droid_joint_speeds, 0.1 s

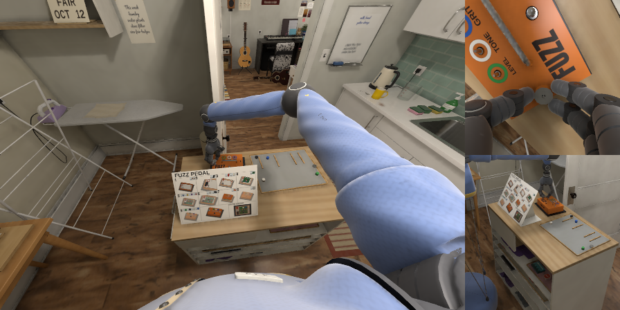R joints 85 12 -109 75 -69 0 16, 840 17 81, 0 0 -100, -74 67 0, 21, tips 0 -23 175, 15 21 177, -15 19 177. Torso joints 871. Base. Camera 138 -14 867, 68 -9 -73, -13 -99 0

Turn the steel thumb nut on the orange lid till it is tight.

[0.16, -0.08, -0.30, 0.03, 0.22, 0.19, -1.82, 0.87, 0.000, 0.000, 0.000, 0.000, 0.000, 0.000, 0.000, 0.000, 0.000, 0.000, 0.000, 0.000, 0.00]
